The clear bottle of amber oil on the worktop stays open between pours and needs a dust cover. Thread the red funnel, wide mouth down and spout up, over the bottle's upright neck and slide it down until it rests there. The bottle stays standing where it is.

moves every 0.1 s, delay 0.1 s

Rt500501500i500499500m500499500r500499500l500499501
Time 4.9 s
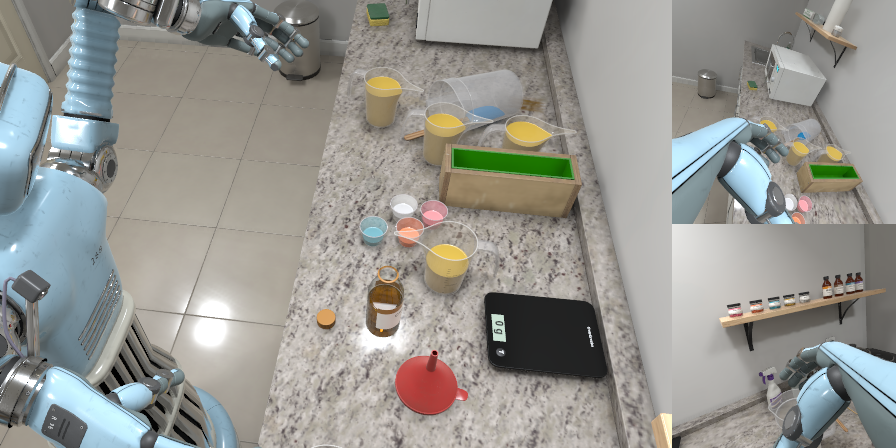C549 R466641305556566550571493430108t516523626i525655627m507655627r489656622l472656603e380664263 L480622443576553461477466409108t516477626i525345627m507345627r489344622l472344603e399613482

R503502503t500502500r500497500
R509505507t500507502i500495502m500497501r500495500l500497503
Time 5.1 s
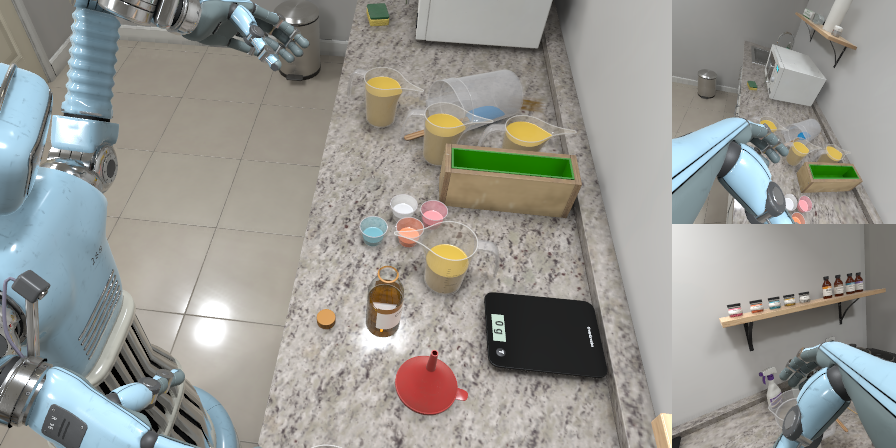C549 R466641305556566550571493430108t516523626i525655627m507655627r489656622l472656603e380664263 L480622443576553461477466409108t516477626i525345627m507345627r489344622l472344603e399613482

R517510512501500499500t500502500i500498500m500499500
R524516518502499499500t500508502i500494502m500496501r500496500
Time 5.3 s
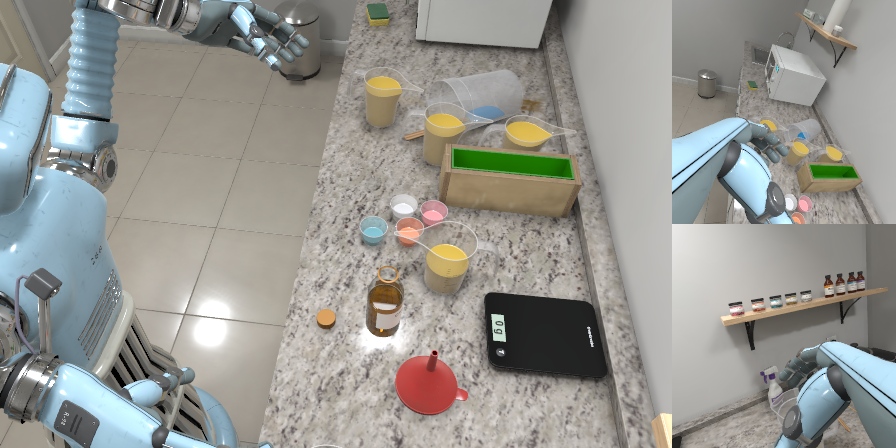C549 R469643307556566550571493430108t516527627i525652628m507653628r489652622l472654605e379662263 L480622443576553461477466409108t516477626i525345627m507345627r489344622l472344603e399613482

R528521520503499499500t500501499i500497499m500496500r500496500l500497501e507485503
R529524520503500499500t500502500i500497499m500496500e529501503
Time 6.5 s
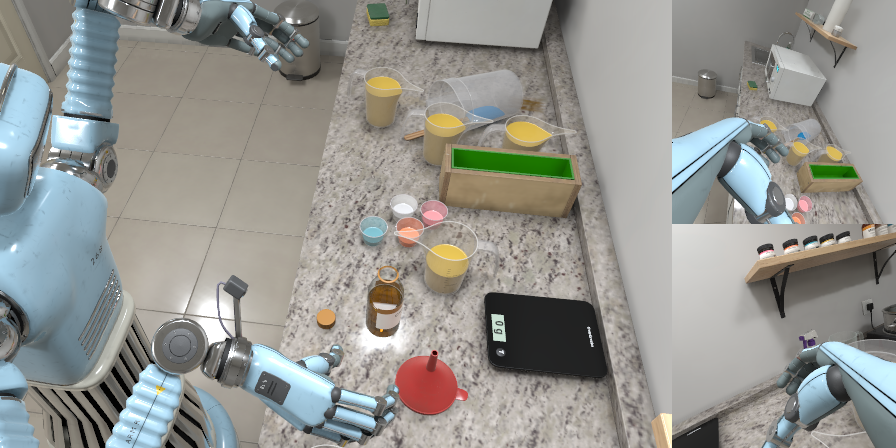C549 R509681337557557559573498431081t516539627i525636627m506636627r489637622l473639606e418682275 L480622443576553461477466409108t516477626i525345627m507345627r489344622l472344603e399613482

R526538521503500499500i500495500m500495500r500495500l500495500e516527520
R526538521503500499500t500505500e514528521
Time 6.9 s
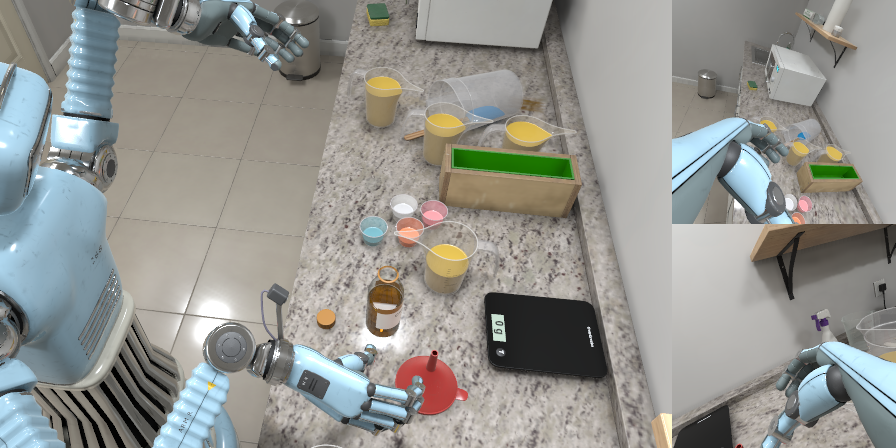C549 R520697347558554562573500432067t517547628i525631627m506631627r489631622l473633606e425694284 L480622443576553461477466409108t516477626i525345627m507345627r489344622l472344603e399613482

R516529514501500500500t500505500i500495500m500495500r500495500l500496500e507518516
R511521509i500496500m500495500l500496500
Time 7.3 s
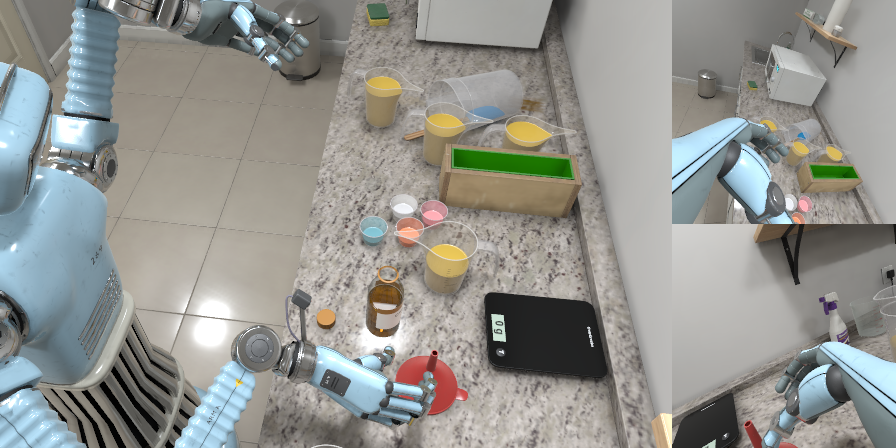C549 R527708352557553562574500432058t517552628i525626627m506626627r489626622l473629606e429702291 L480622443576553461477466409108t516477626i525345627m507345627r489344622l472344603e399613482

Rm500499500
hold
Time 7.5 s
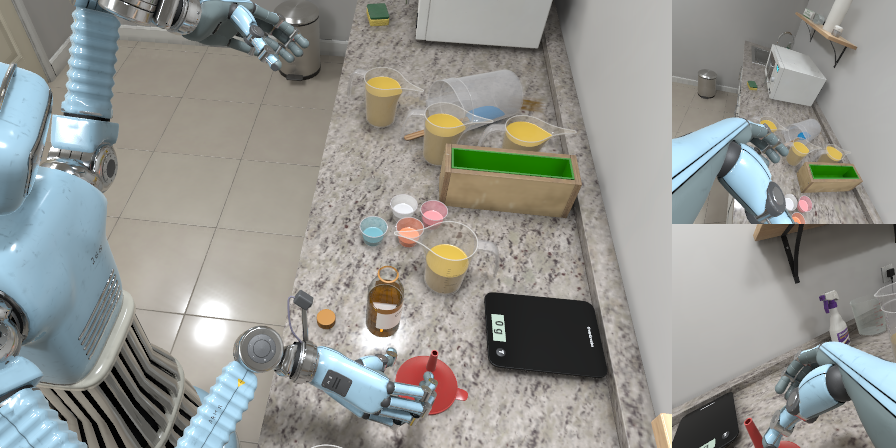C549 R527709353558553562573500432054t517554628i525624627m506625627r489626622l473628606e429702292 L480622443576553461477466409108t516477626i525345627m507345627r489344622l472344603e399613482

hold
R503503502t499501500i500499500r500496500l500497500
R507506504t500502500i500498500m500499500r500494500l500494500
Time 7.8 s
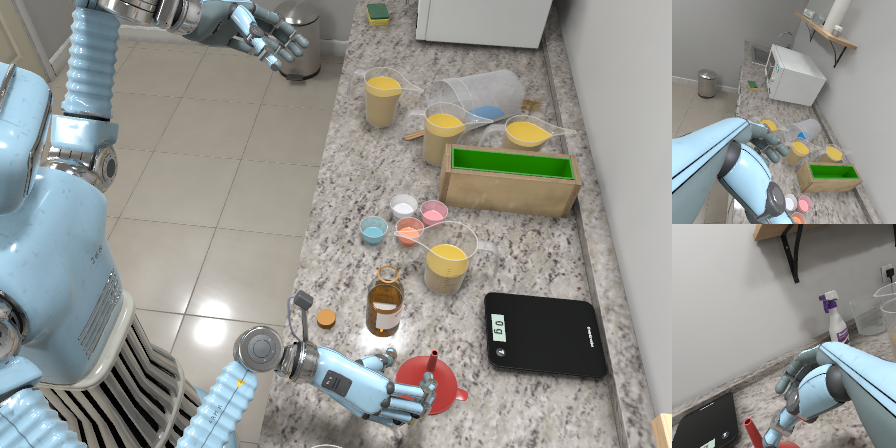C549 R527709353558553562573500432054t517554628i525624627m506625627r489625622l473628606e429702292 L480622443576553461477466409108t516477626i525345627m507345627r489344622l472344603e399613482

R511510507t500505499i500495500m500495500l500496500
R514513509i500495500r500495500l500496500
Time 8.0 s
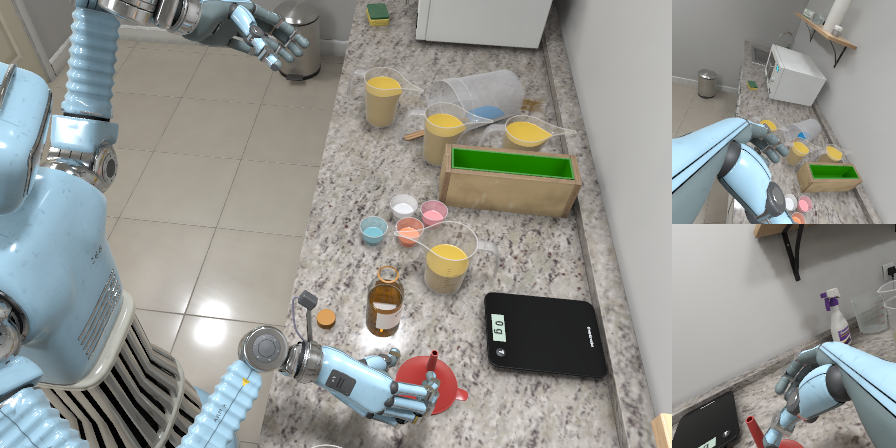C549 R529711354558553562573500432052t516555628i525623627m506624627r489621622l473623606e430703293 L480622443576553461477466409108t516477626i525345627m507345627r489344622l472344603e399613482

R516515511500501500500t500505499i500495500m500495500r500495500l500496500
R517515511t500505499i500495500m500495500r500495500l500495500
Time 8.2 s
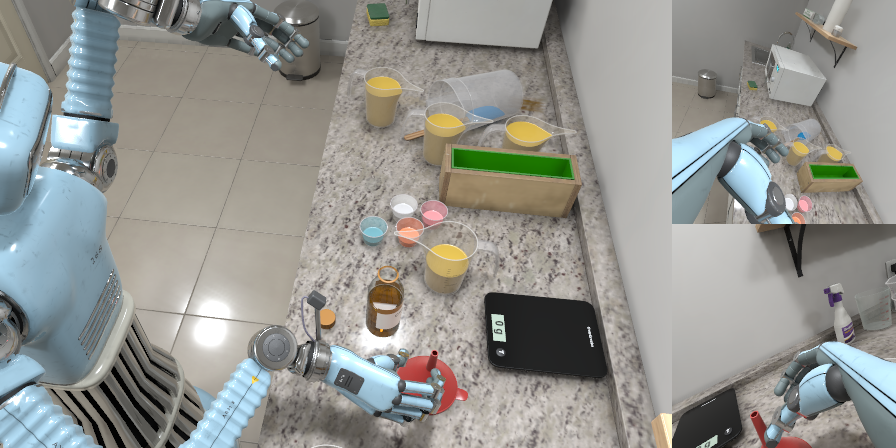C549 R533714356558553562573500432043t517560627i525619627m506620627r489618622l473621606e431705296 L480622443576553461477466409108t516477626i525345627m507345627r489344622l472344603e399613482

R514512510t500505499i500495500m500495500r500495500l500495500e509502514
R510509509t500505499i500495500m500495500r500495500l500495500
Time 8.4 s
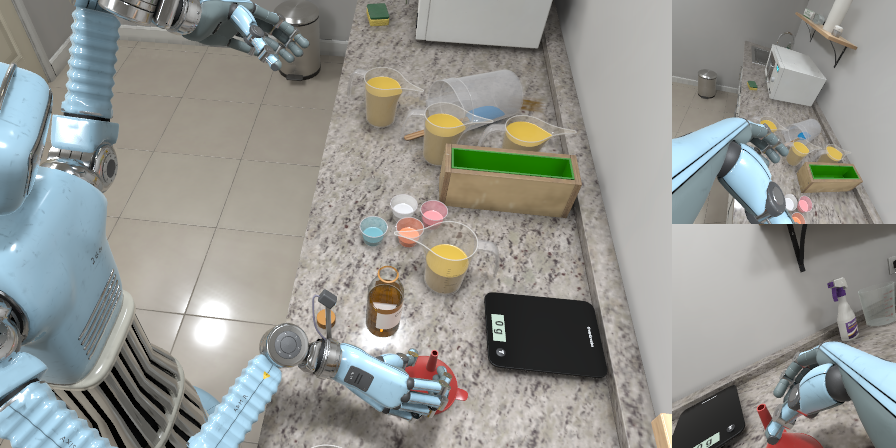C549 R537718359558553562573500432036t517564627i525616627m506617627r489615622l473618606e433706300 L480622443576553461477466409108t516477626i525345627m507345627r489344622l472344603e399613482

R507506507t499504501i500495500m500495500r500495500l500495500
R504504505i500495500m500495500
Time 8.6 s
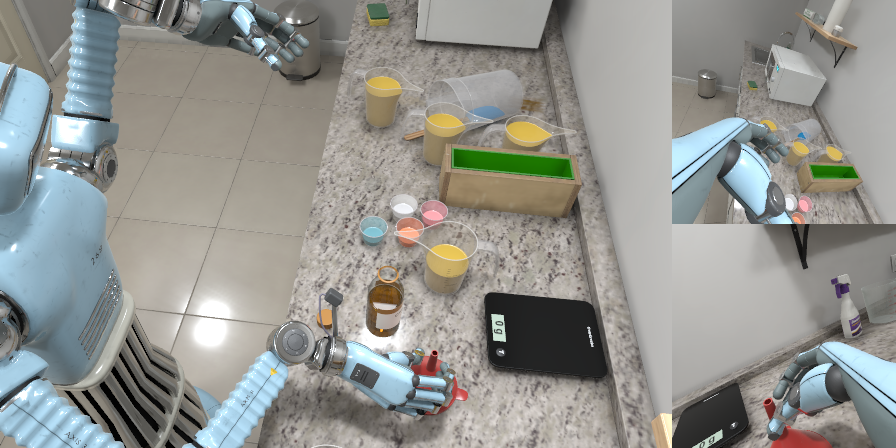C549 R539719361558553562573500432030t517567626i525613627m506614627r489612622l473615606e435707302 L480622443576553461477466409108t516477626i525345627m507345627r489344622l472344603e399613482

R502502503t499500500i500499500m501500500
Rt500503499i500498500m500499500
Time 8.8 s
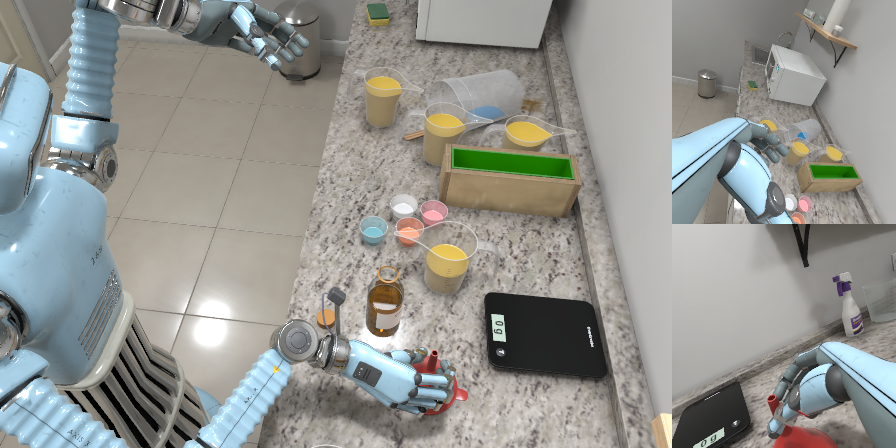C549 R539720362558553562573500432025t516569627i525610627m506611627r489610622l473613606e436707304 L480622443576553461477466409108t516477626i525345627m507345627r489344622l472344603e399613482

Rt500501500m500498500
Rt500502501i500495500m500495500r500495500l500495500
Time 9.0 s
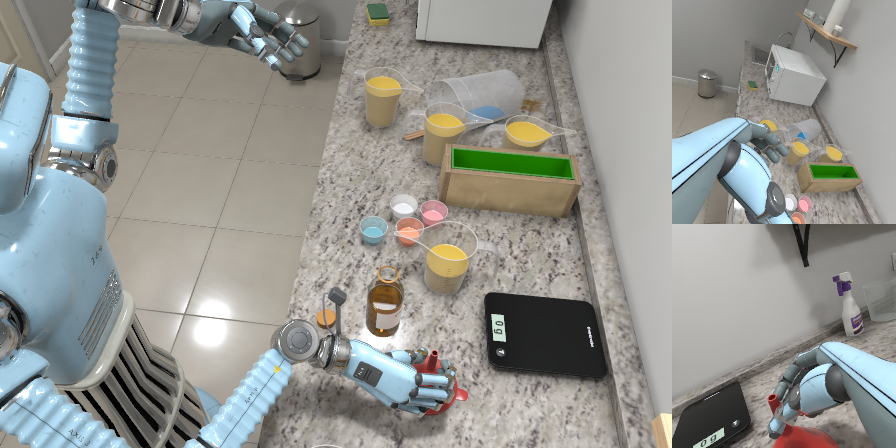C549 R540720362558553562573500431024t516570627i525609627m506611627r489610622l473613606e436707304 L480622443576553461477466409108t516477626i525345627m507345627r489344622l472344603e399613482

Rt500503500i500495500m500495500
Ri500495500m500495500r500495500l500495500
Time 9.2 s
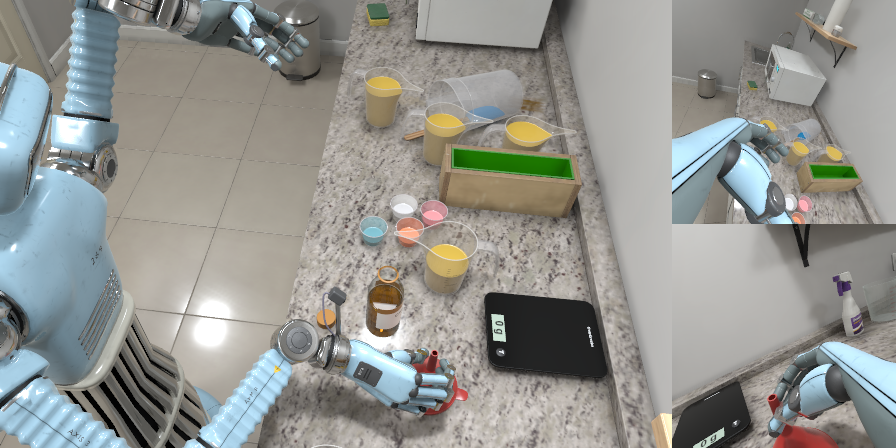C549 R539720362558553562573500431020t516571627i525607627m507608627r489607622l473610606e436707304 L480622443576553461477466409108t516477626i525345627m507345627r489344622l472344603e399613482

Rt500503499i500495500m500495500r500495500l500495500
Ri500495500m500495500r500495500l500495500
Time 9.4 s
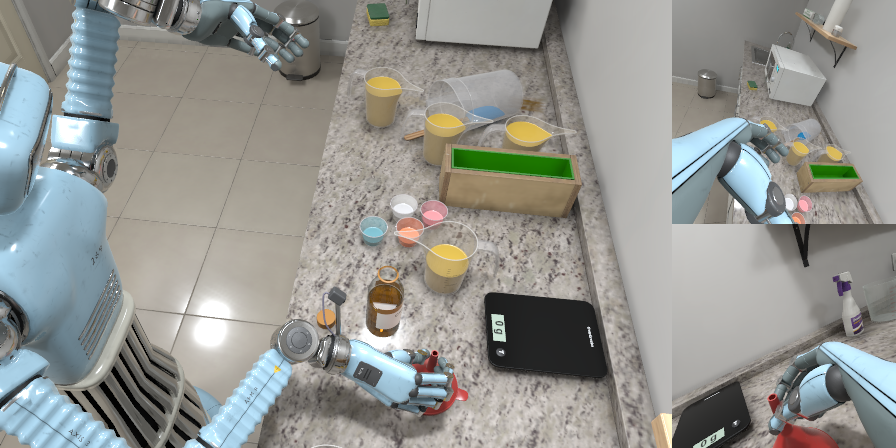C549 R539720362558553562573500431015t516573627i525604627m506605627r489604622l473607606e436707304 L480622443576553461477466409108t516477626i525345627m507345627r489344622l472344603e399613482

Rt500496501i500501500m500495500r500495500l500495500
Rt500505499i500500499m500501500
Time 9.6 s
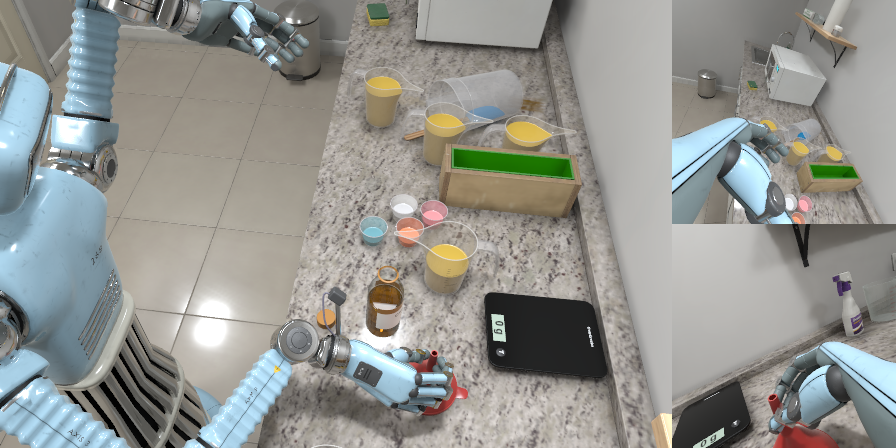C549 R539720362558553562573500431013t516573627i525602628m507603627r489601622l473603606e436707304 L480622443576553461477466409108t516477626i525345627m507345627r489344622l472344603e399613482

Rt501508498i500499500m500501500
Ri500498500
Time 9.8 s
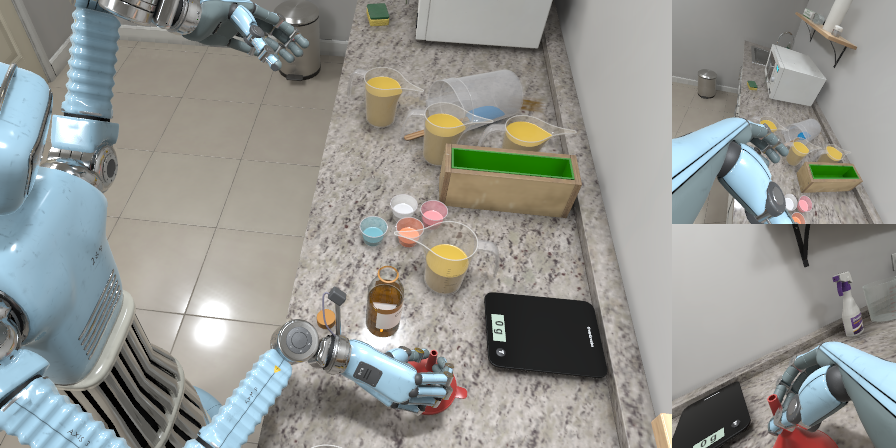C549 R539720362558553562573500431013t516574627i525603627m507603627r489598622l473601606e436707304 L480622443576553461477466409108t516477626i525345627m507345627r489344622l472344603e399613482

hold
Rm500498499
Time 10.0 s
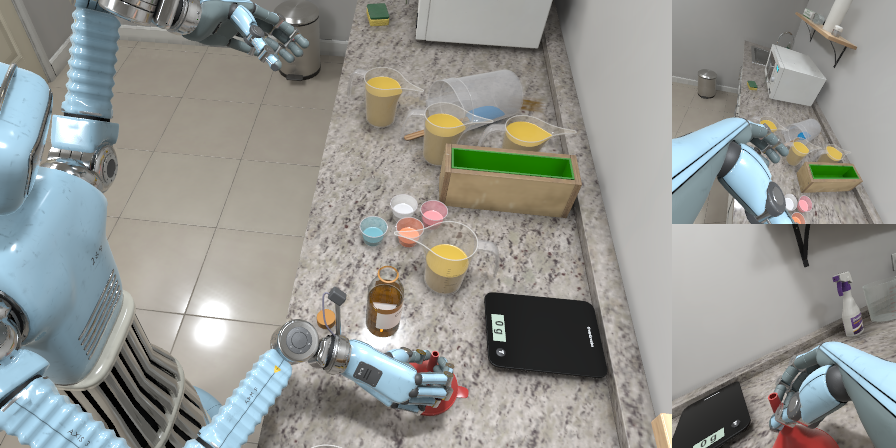C549 R539720362558553562573500431012t516576627i525604628m507605628r489598622l473601606e436707304 L480622443576553461477466409108t516477626i525345627m507345627r489344622l472344603e399613482

hold
hold
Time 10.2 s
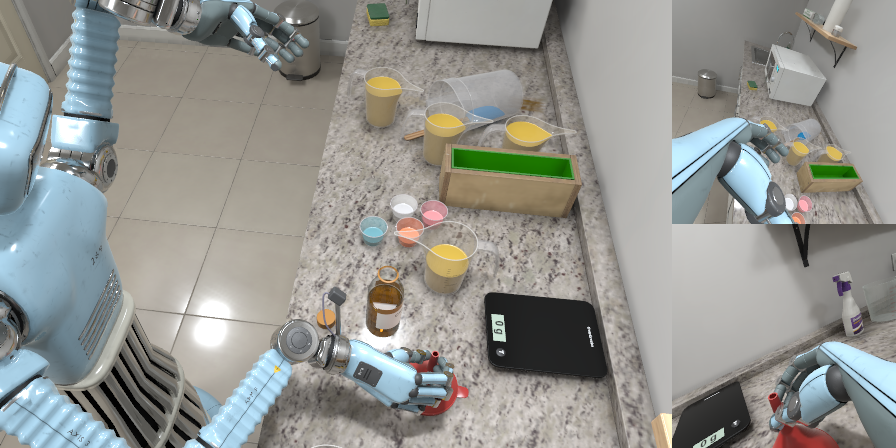C549 R539720362558553562573500431012t516576627i525604628m507604627r489598622l473601606e436707304 L480622443576553461477466409108t516477626i525345627m507345627r489344622l472344603e399613482

R500491500
R500482500500499500500
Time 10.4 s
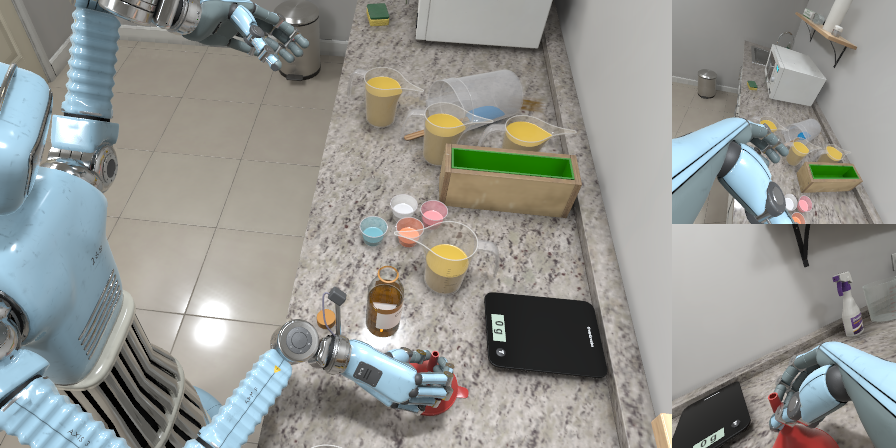C549 R539720362558553562573500431012t516576627i525604628m507604627r489598622l473601606e436707304 L480622443576553461477466409108t516477626i525345627m507345627r489344622l472344603e399613482

R500470500500498500500
R499461499500496500500e506477491
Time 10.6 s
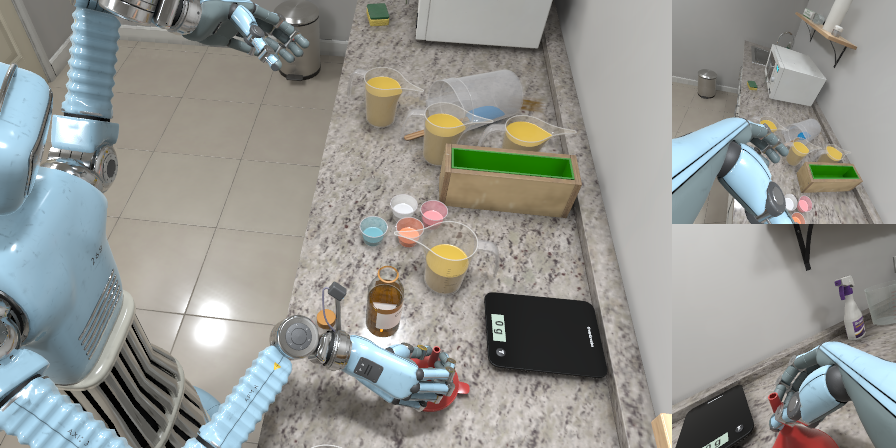C549 R540715362557553562574500432012t516576627i525604628m507604627r489598622l473601606e436706304 L480622443576553461477466409108t516477626i525345627m507345627r489344622l472344603e399613482

R499454500500493500500e506471487
R500449501500491500500e504469487
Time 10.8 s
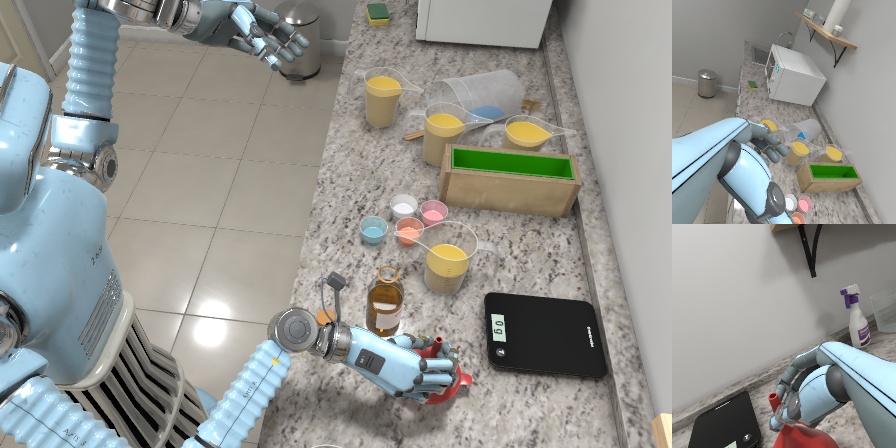C549 R539706362555553564576500435012t516576627i525604628m507604627r489598622l473601606e438701302 L480622443576553461477465409108t516477626i525345627m507345627r489344622l472344603e399613482

R499448503500489500500e503468488
R498448504500487500500e502469489
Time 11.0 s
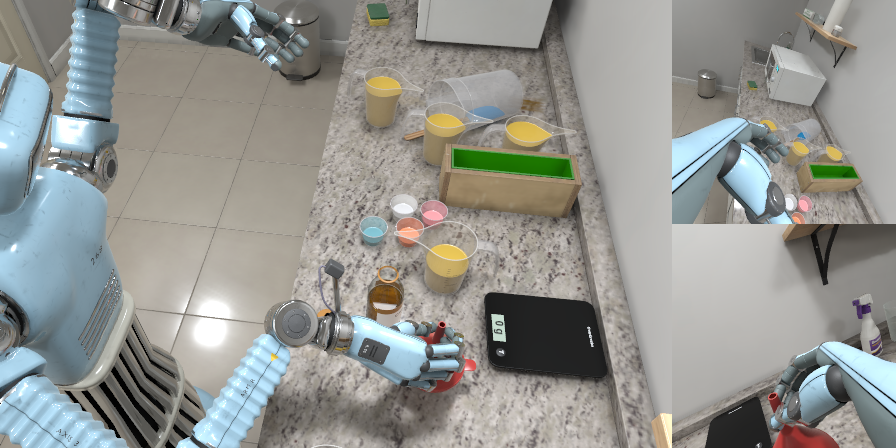C549 R539694362550553568581500441012t516576627i525604628m507604627r489598622l473601606e439694299 L480622443576553461477466409108t516477626i525345627m507345627r489344622l472344603e399613482

R496451508500486500500e501469490
R494451513500486500500e502469494
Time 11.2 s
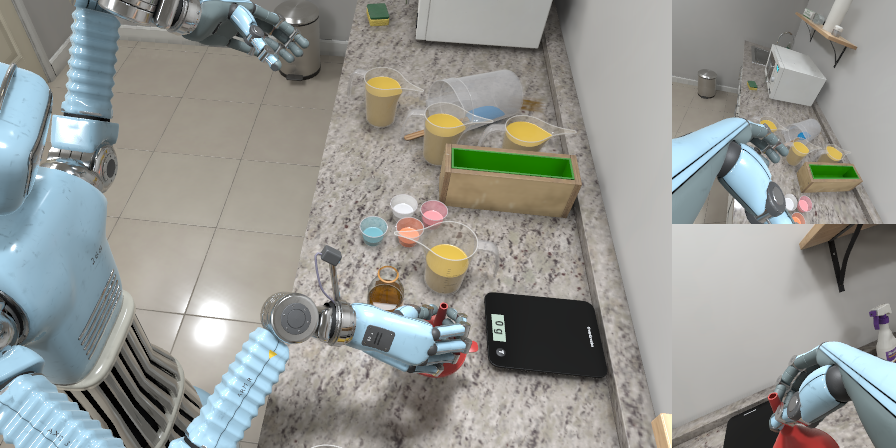C549 R538683364543553573586500449012t516576627i525604628m507604627r489598622l473601606e439688297 L480622443576553461477466409108t516477626i525345627m507345627r489344622l472344603e399613482

R490456520500486500500e504475500
R485464528500487499500e505480504
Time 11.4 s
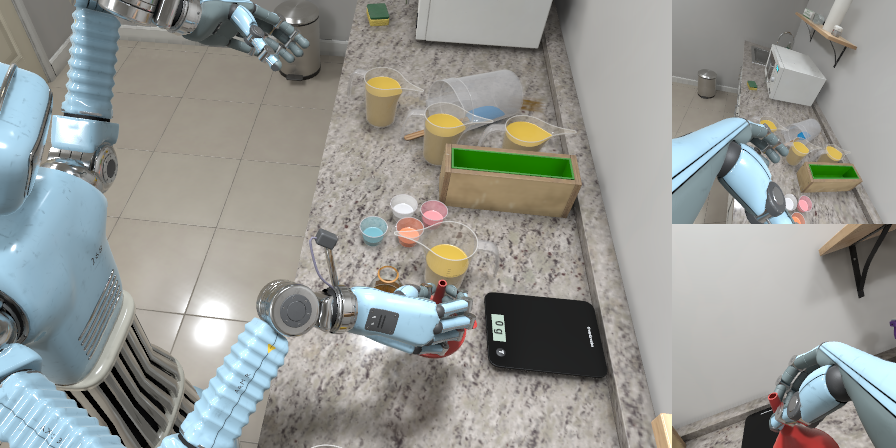C549 R536673367535553577591500459012t516576627i525604628m507604627r489598622l473601606e440680295 L480622443576553461477466409108t516477626i525345627m507345627r489344622l472344603e399613482

R481477536500489499500e506487507
R479489541500490500500e508493511
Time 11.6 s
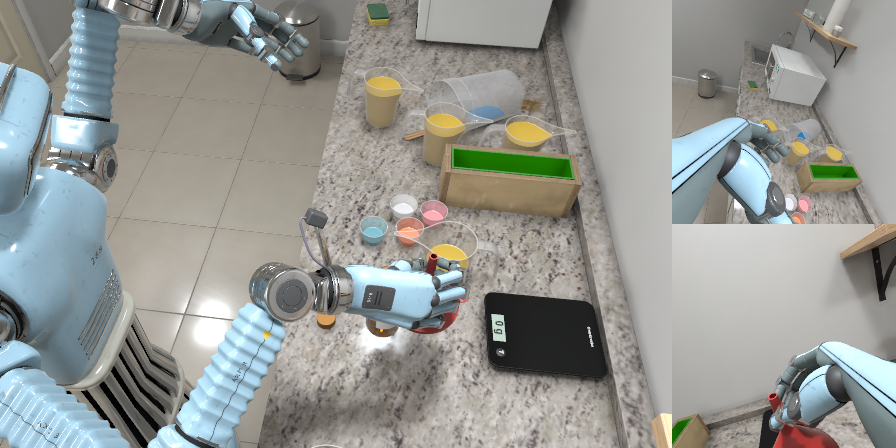C549 R533666374528553580595500467012t516576627i525604628m507604627r489598622l473601606e441676296 L480622443576553461477466409108t516477626i525345627m507345627r489344622l472344603e399613482

R479499540500493500500
R481503536500495500500
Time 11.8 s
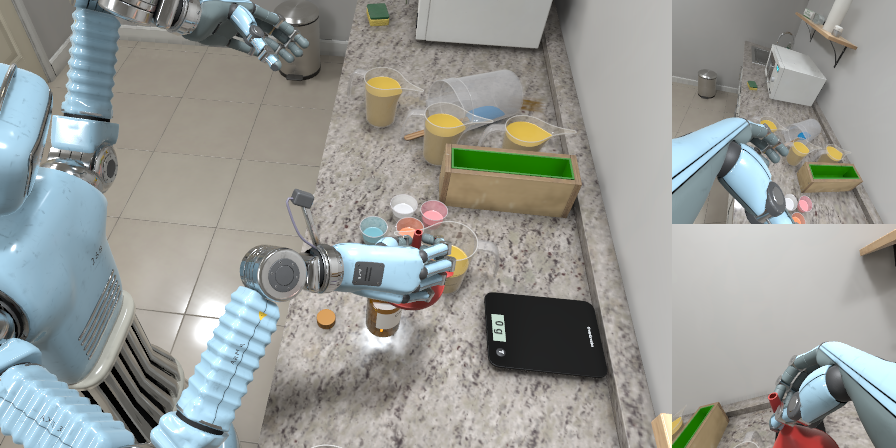C549 R528665384522553582597500474012t516576627i525604628m507604627r489598622l473601606e442674298 L480622443576553461477466409108t516477626i525345627m507345627r489344622l472344603e399613482

R486504526
R491503517
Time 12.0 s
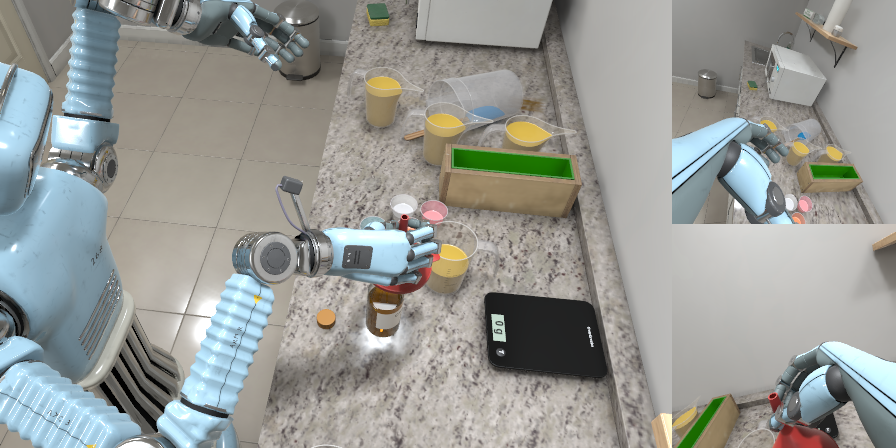C549 R524666391520553582597500477012t516576627i525604628m507604627r489598622l473601606e444675302 L480622443576553461477466409108t516477626i525345627m507345627r489344622l472344603e399613482

R495502508501499500500
hold
